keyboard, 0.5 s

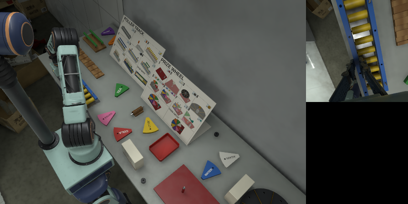R -494 1143 971, 0 100 1, 79 -1 62, 15. Base. Camera 1223, 1 80 59, 100 -1 0

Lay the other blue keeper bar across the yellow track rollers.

> f14 x15
